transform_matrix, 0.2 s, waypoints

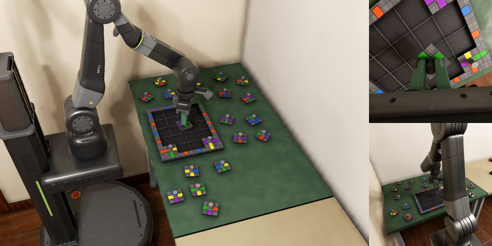R 441 -60 90, -4 -5 -100, -46 -88 6, 14. Base. Camera 143 -1078 1079, 20 70 -69, 96 -28 0
matrix: 0.886 -0.462 -0.043 0.441 -0.464 -0.884 -0.048 -0.060 -0.016 0.062 -0.998 0.090; gripper: 0.014
base: 0.000 0.000 0.000

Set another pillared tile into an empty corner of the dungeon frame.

matrix: 0.989 -0.139 -0.050 0.463 -0.141 -0.989 -0.048 -0.022 -0.043 0.054 -0.998 0.091; gripper: 0.009
